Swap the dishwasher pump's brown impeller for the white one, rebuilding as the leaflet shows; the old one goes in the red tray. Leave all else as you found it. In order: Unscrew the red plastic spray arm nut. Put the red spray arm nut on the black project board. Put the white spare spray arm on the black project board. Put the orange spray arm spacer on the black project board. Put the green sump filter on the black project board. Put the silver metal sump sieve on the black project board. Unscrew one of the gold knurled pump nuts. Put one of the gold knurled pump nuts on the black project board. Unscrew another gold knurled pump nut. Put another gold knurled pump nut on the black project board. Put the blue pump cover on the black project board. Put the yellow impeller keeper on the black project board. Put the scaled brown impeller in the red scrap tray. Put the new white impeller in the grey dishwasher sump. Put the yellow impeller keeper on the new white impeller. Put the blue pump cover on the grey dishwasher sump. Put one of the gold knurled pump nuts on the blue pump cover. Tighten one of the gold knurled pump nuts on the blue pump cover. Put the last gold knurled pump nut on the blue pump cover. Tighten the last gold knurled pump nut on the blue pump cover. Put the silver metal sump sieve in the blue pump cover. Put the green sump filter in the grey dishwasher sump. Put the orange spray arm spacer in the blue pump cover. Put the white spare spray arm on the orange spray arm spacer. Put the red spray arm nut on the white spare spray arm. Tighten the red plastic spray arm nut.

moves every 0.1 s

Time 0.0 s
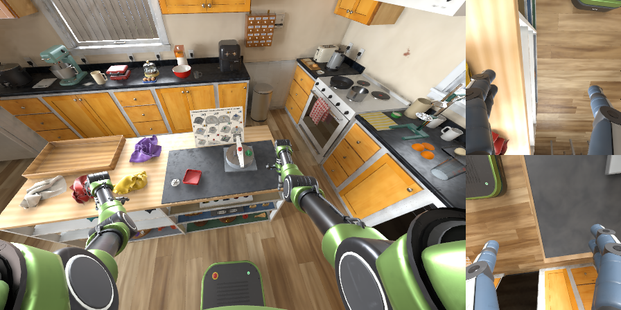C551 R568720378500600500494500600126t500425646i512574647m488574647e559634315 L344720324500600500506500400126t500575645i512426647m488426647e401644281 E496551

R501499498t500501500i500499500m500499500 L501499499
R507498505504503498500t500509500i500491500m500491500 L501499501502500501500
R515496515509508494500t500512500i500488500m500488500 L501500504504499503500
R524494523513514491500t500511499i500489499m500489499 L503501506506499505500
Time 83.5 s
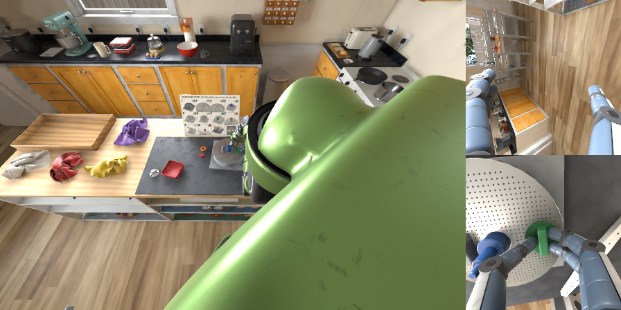C556 R508712403509600499599491494013t500484645i512514647m488514647e521657316 L362669206418557509557582494126t500575645i512426647m488426647e475660193 E446556

Rt500505500i500494500m500495500
Rt500499500i500499500m500495500
Rt500503498i500496498m500497498
Rt500510495i500492496m500493496
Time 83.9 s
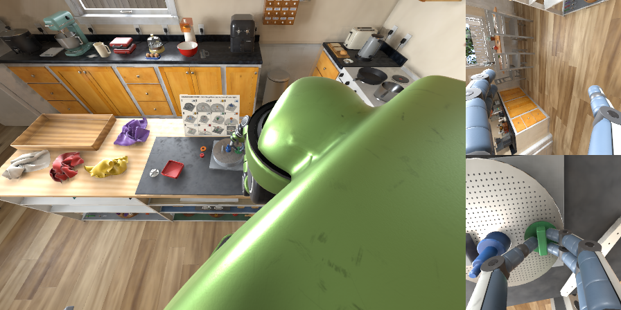C556 R508712403509600499599491494009t500485646i512511647m488511647e521657316 L362669206418557509557582494126t500575645i512426647m488426647e475660193 E446556

Rt500516493i500489495m500490495
Rt500516493i500489495m500489495
hold
R501495499
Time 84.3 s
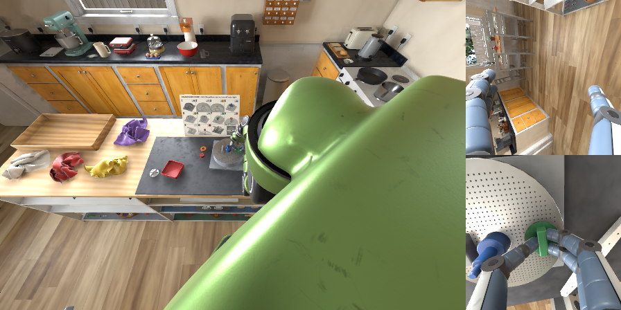C556 R508712403509600499599491494006t500487644i512511646m488511646e521657316 L362669206418557509557582494126t500575645i512426647m488426647e475660193 E446556

R501489499
R500480499
R500473499
R500467499
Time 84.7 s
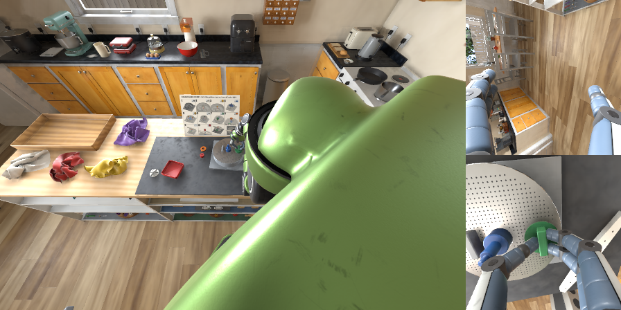C556 R508707403509600499599491493006t500487644i512511646m488511646e521657316 L362669206418557509557582494126t500575645i512426647m488426647e475660193 E446556

R501464499
R504466500500501500500
R511471503500502500500
R523482507500503500500
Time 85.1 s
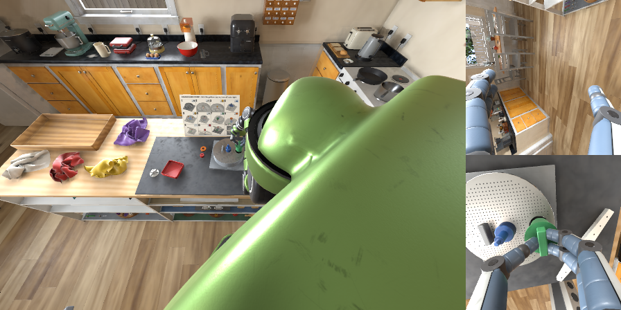C556 R509697404509600499599491493006t500487644i512511646m488511646e521656318 L362669206418557509557582494126t500575645i512426647m488426647e475660193 E446556

R537494512500504500500
R548507515500505500500
R554517517500506500500
R551527516500507500500
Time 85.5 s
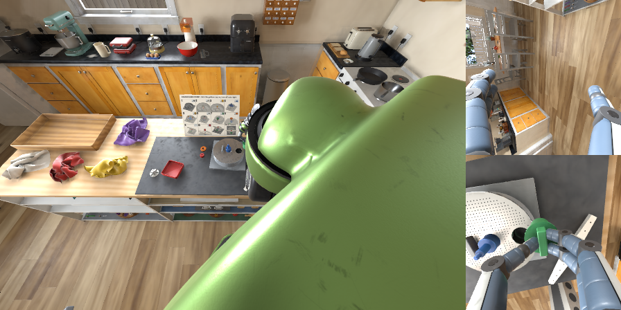C556 R522697408508600499599492488006t500487644i512511646m488511646e525654322 L362669206418557509557582494126t500575645i512426647m488426647e475660193 E446556

R543536513500507500500
R530541508
R516541503501504499500
R507534500
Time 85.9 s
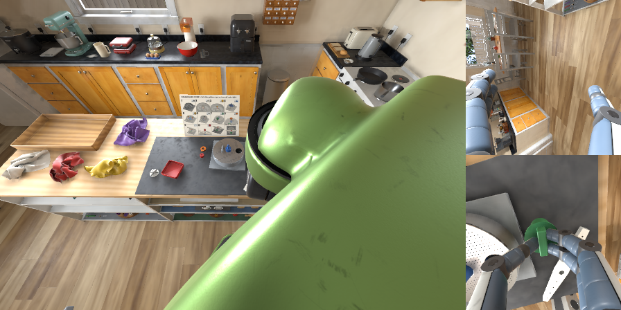C556 R534710412508600498598492481006t500487644i512511646m488511646e529652325 L362669206418557509557582494126t500575645i512426647m488426647e474660193 E446556

R502524499
R501514499
hold
hold
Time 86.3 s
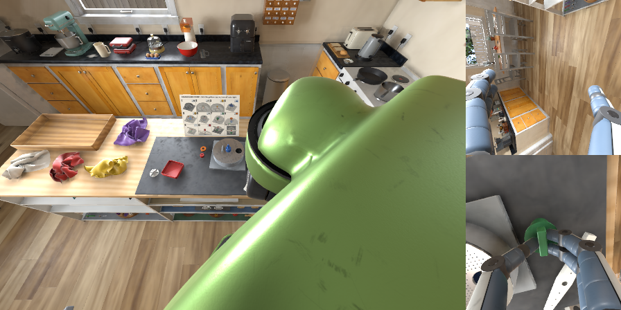C556 R534717412509600498598491480006t500487644i512511646m488511646e529652325 L362669206418557509557582494126t500575645i512426647m488426647e474660193 E446556

hold
Rt500511496i500491497m500492497
R500499498t500504499i500497499m500497499
Rt500499500i500501500m500501500
Rt500498500i500502500m500502500
Rt500497500i500503500m500503500
Rt500497500i500503500m500503500
Rt500497500
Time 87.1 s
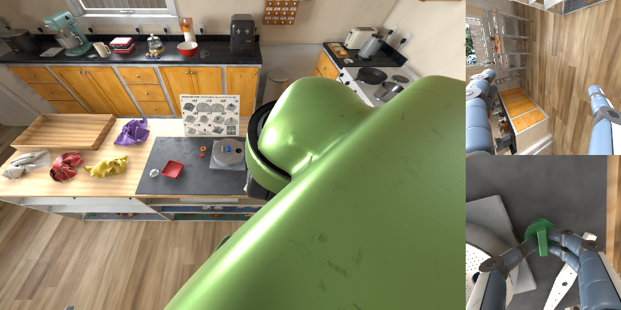C556 R534717412509600499598491480013t500484645i512514647m488514646e529652325 L362669206418557509557582494126t500575645i512426647m488426647e474660193 E446556

hold
Rt500498500
R500498499t500498500
R500496499
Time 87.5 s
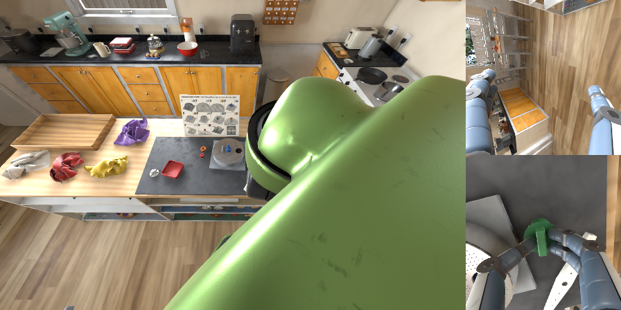C556 R534716412509600499598491480016t500482644i512515647m488515646e529652325 L362669206418557509557582494126t500575645i512426647m488426647e474660193 E446556

R500488499
R499479499t500501501i500502500m500502500
R492469498t500501501i500503500
R482464496500499499500t500500501m500502500
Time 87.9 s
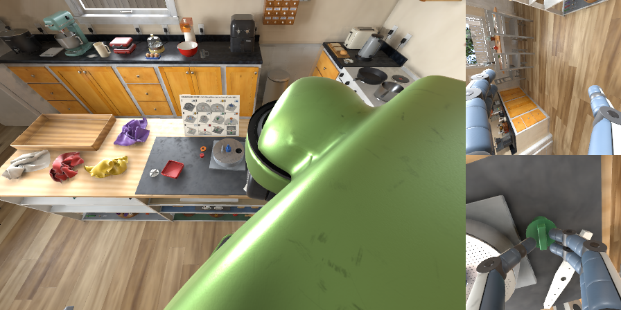C556 R534711412509600499598491480018t500481645i512517647m488517646e529653325 L362669206418557509557582494126t500575645i512426647m488426647e474660193 E446556

R464465494499497498500
R448469491499496497500
R437473490499495496500
R432477489499495496500
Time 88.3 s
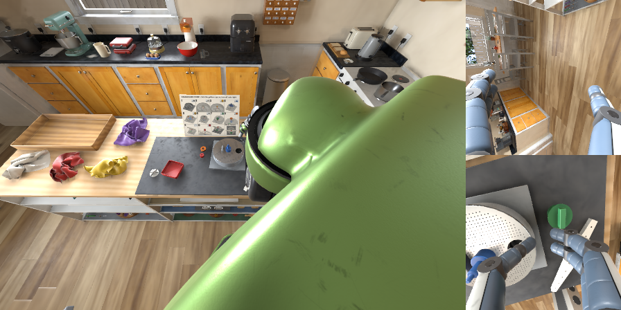C556 R519701410512599498598488484019t500481646i512518647m488518646e523654323 L362669206418557509557582494126t500575645i512426647m488426647e474660193 E446556

R430479489499495496500
R429482488499496496500
R430487489499496496500
R433493490500496497500
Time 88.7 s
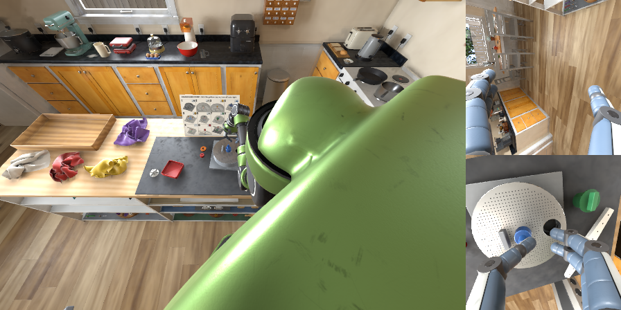C556 R497695407517598498598483489019t500481646i512518647m488518646e516654322 L362669206418557509557582494126t500575645i512426647m488426647e475660193 E446556

R445505491500496497500
R459517493500496498500
R477525495
R489526497
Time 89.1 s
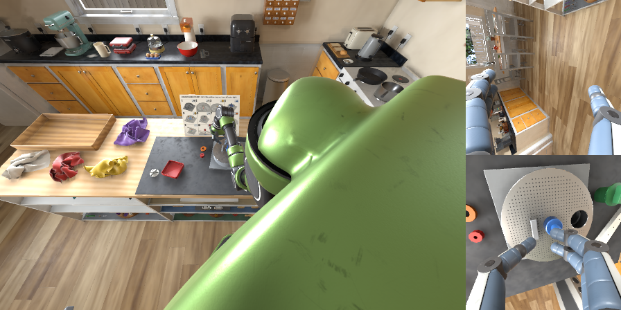C556 R482698405521598498598479493019t500481646i512518647m488518646e510653323 L362669206418557509557582494126t500575645i512426647m488426647e475660193 E446556

R497518498
R500509499
hold
hold
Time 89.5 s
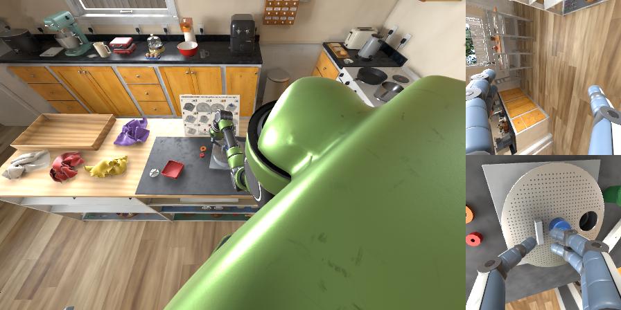C556 R480704405520598499598479494019t500481646i512518647m488518646e510654322 L362669206418557509557582494126t500575645i512426647m488426647e475660193 E446556

hold
R500505498500499500500t500501500i500499500
R500511498t500505498i500496499m500497499
R500518498t500502500i500498500m500498500
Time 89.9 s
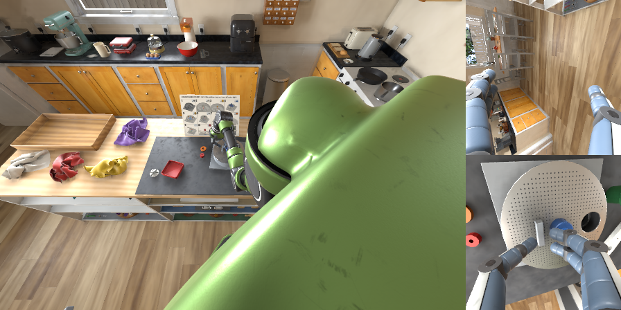C556 R480706405520598499598479494015t500484645i512516646m488516646e510654322 L362669206418557509557582494126t500575645i512426647m488426647e475660193 E446556

R500521499t500505498i500496499m500496499
R500519499t500499501i500500501m500500501
R501514499
R501507499i500501500
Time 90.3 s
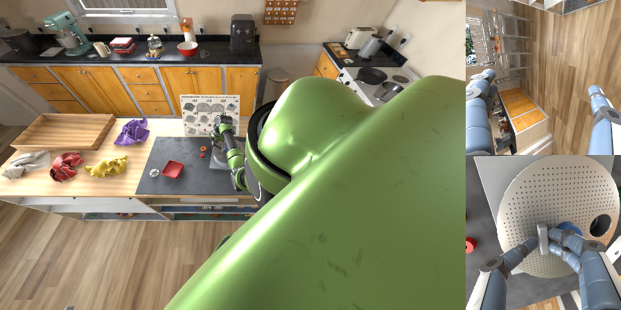C556 R480712405521598499598479494014t500484645i512515647m488515647e510654322 L362669206418557509557582494126t500575645i512426647m488426647e475660193 E446556

hold
hold
hold
Rt500505500m500496500
Rm500495500
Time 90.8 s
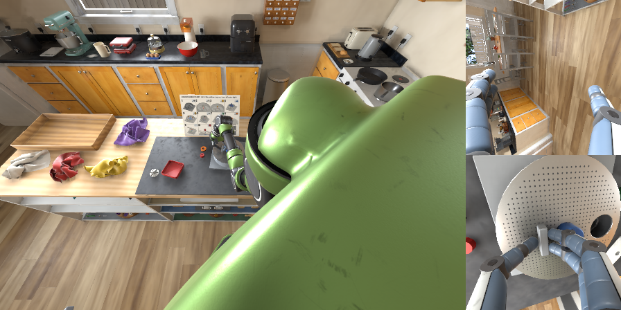C556 R480712405521598499598479495011t500486646i512514646m488514647e510654322 L362669206418557509557582494126t500575645i512426647m488426647e475660193 E446556

Rt500506500m500495500
R501500499500500500500t500504499i500498500m500497499
Rt500512494i500492497m500490496
Rt500520489i500485494m500484492
Rm500483492
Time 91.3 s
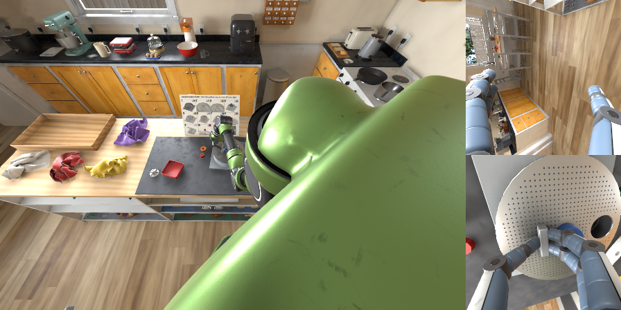C556 R480712405521598499598479495006t500489645i512513646m488512647e510654322 L362669206418557509557582494126t500575645i512426647m488426647e475660193 E446556

Rt500514493i500490496m500487494
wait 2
R501498499
R501492499
R501483499
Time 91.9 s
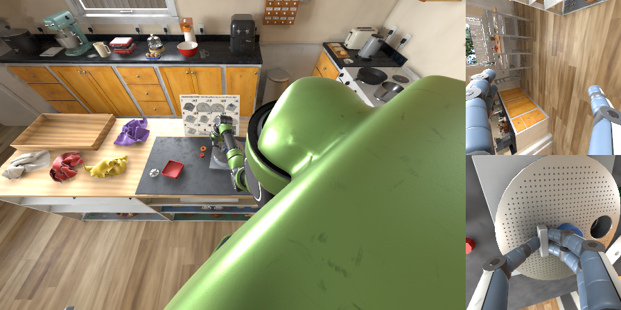C556 R480712405521598499598479495007t500488645i512513646m488512646e510654321 L362669206418557509557582494126t500575645i512426647m488426647e475660193 E446556

R500473499
R500466499
R500462499
R500460499t500516492i500487495m500485493
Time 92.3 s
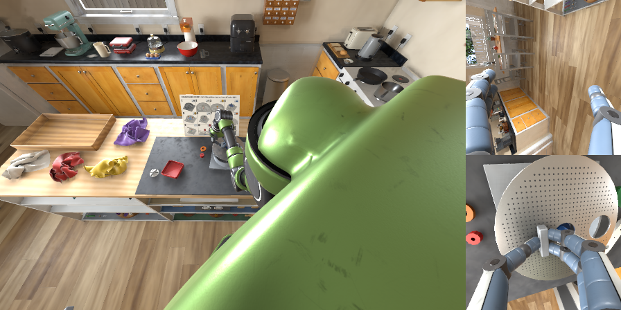C556 R480701405521598499598479495007t500489645i512513646m488512647e510654322 L362669206418557509557582494126t500575645i512426647m488426647e475660193 E446556

R499460497t500518491i500486494m500483492
R495462494500499500500t500520489i500484493m500482491
R485472483t500520490
R474483472500498500500t500519490
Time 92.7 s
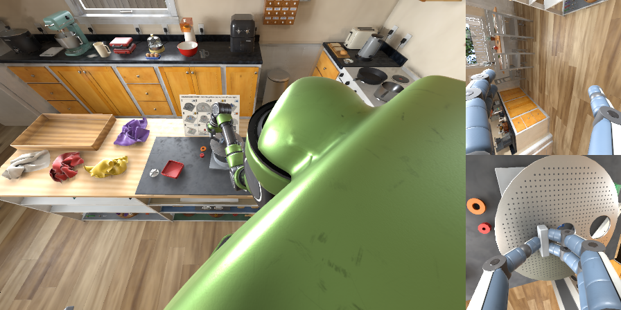C556 R478690402520598499598480495006t500489644i512513646m488512646e509653322 L362669205418557509557582494126t500575645i512426647m488426647e475660192 E446556

R463497461500498499500
R456505454500497499500
R453512451500497500500
R452515450500497500500
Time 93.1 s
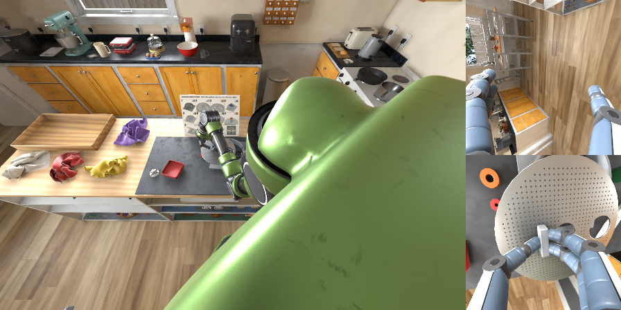C556 R464692388521598500598479499006t500489644i512513646m488512646e507656314 L362669206418557509557582494126t500575645i512426647m488426647e475660193 E446556

R452518450500497500500
R452519450500497500500
R453521451500497501500
R454524451499497501500
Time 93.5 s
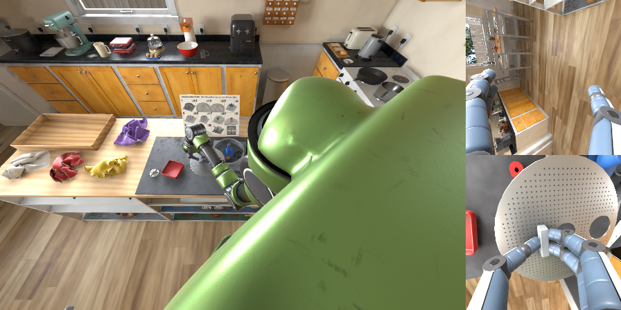C556 R448699372521598501598479502006t500489644i512513646m488512646e505658306 L362669206418557509557582494126t500575645i512426647m488426647e475660193 E446556

R455528452499497501500
R457532454500497500500
R463541461500497500500
R470548469500497500500
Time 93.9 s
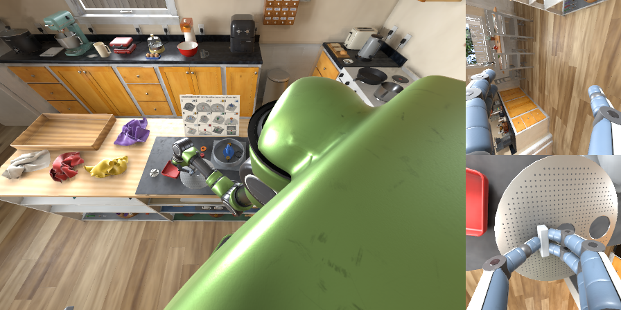C556 R435709360522598501598478505006t500489644i512513646m488512646e503659301 L362670206418557509557582494126t500575645i512426647m488426647e475660193 E446556

R481550480
R491546489500498501500
R498535496
R501523499
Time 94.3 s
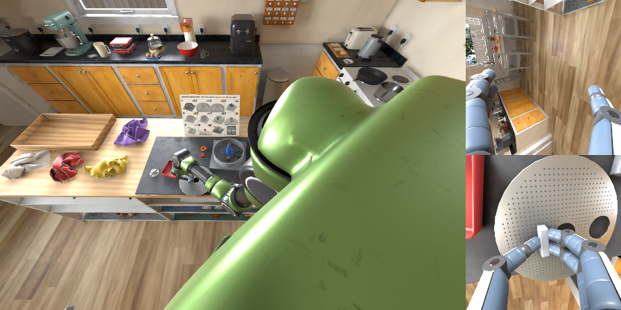C556 R430725354521598501597478507006t500489644i512513646m488512646e502659300 L362670206418557509557582494126t500575645i512426647m488426647e475660193 E446556

R501511500
R501504500
hold
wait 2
Rt500510496i500491497m500490496
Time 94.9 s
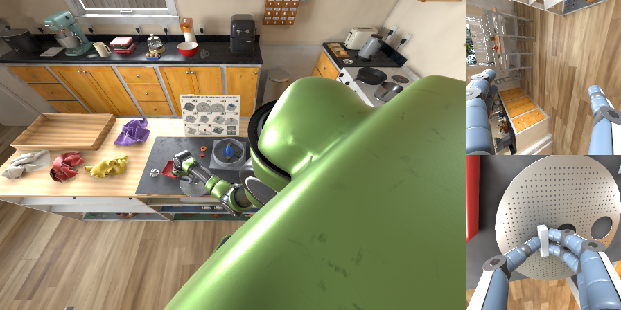C556 R430727355521598502597479507006t500489644i512513646m488512646e502659300 L362670206418557509557582494126t500575645i512426647m488426647e475660193 E446556

Rt500501500i500499500m500499500
Rt500499500i500501500m500501500
Rt500498500i500503500m500503500
Rt500497499i500504499m500504499
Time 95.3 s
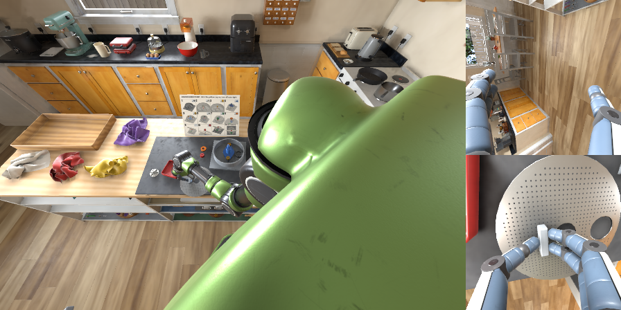C556 R430727355521598502597479507012t500486645i512515646m488514647e502659300 L362670206418557509557582494126t500575645i512426647m488426647e475660193 E446556

Rt500491500i500508500m500509500
Rt500489500i500508500m500509500
Ri500506501
Rt500496501m500504500
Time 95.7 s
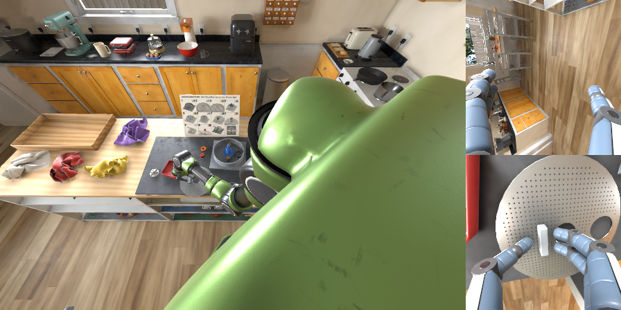C556 R430727355521598502597479507029t500476645i512523646m488523646e502659300 L362670206418557509557582494126t500575645i512426647m488426647e475660193 E446556

hold
R500499499t500499500
Rt500499500i500501500
R501494499
R502485500500501500500
R508477504500505501500
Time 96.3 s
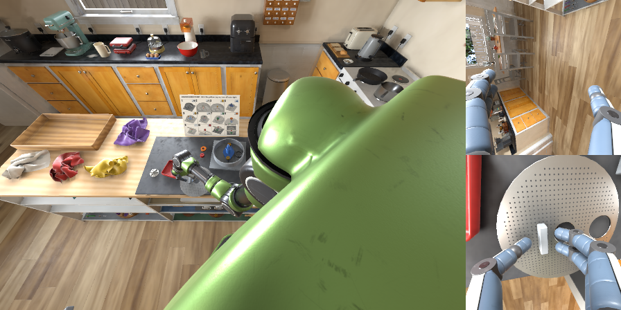C556 R430726354521598502597479507033t500475645i512524646m488525646e502659300 L362670206418557509557582494126t500575645i512426647m488426647e475660193 E446556

R519472511500512502500
R531473518500518503500
R540476523500522504500
R545480526501524504500
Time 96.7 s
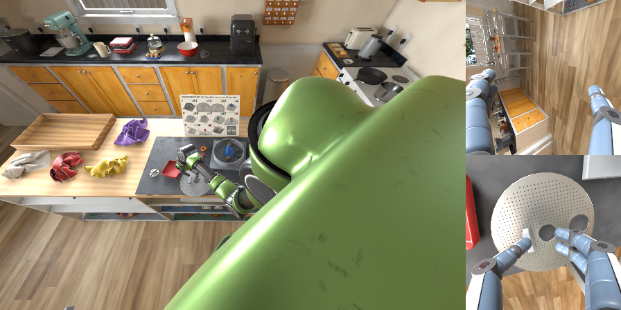C556 R436718358518598499598482494033t500475645i512525646m488525646e507660298 L362670206418557509557582494126t500575645i512426647m488426647e475660193 E446556

R547483527501525504500
R548485528502525504500
R548486528502525504500
R548487527502525504500
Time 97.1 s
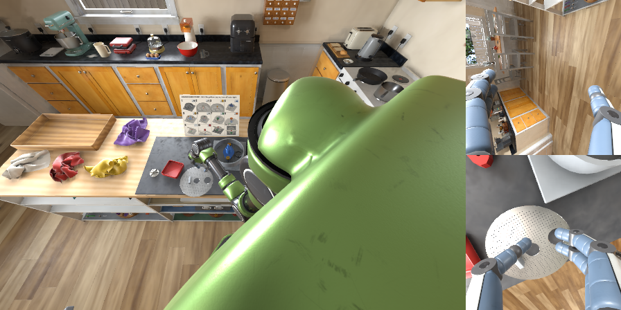C556 R453712368511599495592488463033t500475645i512525646m488525646e513662295 L362669206418557509557582494126t500575645i512426647m488426647e475660193 E446556

R548487528502525504500
R548488527503524503500
R548488528503524503500
R548489528504525503500
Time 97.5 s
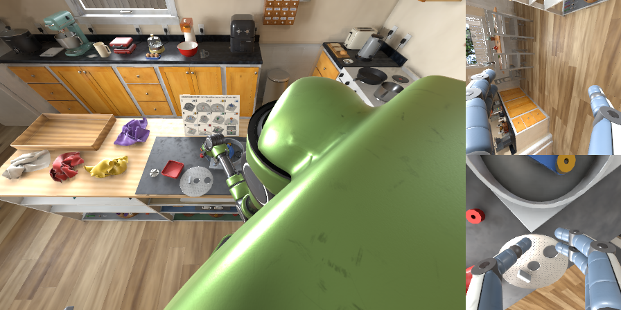C556 R466708377506600495581492442033t500475645i512525646m488525646e517662293 L362669206418557509557582494126t500575645i512426647m488426647e475660193 E446556

R549490528504525503500
R548493527504524502500
R545496525504523502500
R536503520503519501500
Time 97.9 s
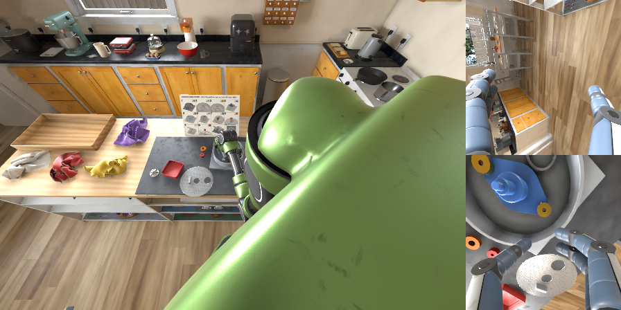C556 R484706387501600498559498419033t500475645i512525646m488525646e518662292 L362669206418557509557582494126t500575645i512426647m488426647e475660193 E446556

R524510513502513501500
R513512507501507500500
R506509502
hold
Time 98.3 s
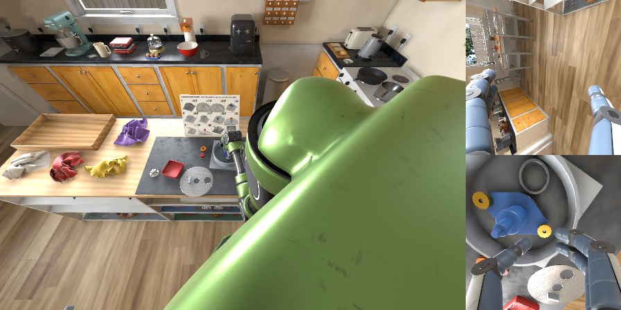C556 R490709391500600499549500413033t500475645i512525646m488525646e519662292 L362669206418557509557582494126t500575645i512426647m488426647e474660193 E446556

hold
hold
hold
R501505499
R500511499
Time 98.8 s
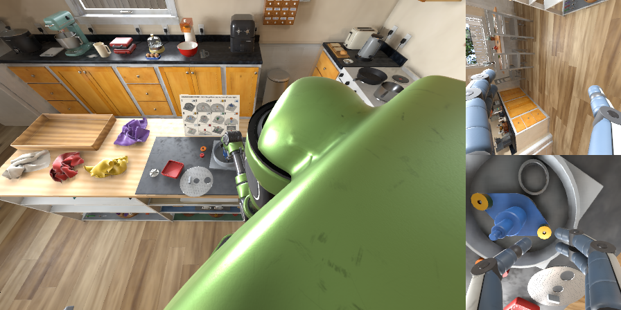C556 R490710391500600500549500413033t500475645i512525646m488525646e519662292 L362669206418557509557582494126t500575645i512426647m488426647e475660193 E446556

R500518499
R500521499
R501518499501500500500
R501514499
